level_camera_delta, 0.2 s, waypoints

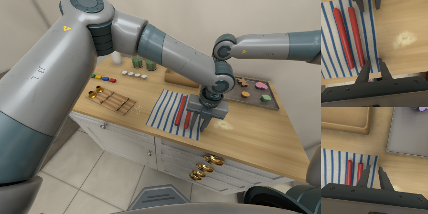R 227 431 431, 0 100 0, 94 0 -33, 31. L 160 450 272, -1 100 0, 95 0 -32, 31. Base. Head -6 49. Camera 608, 0 75 66, 100 0 0

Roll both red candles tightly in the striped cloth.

R490524502500500500500 L501509499500500499500 B500500500
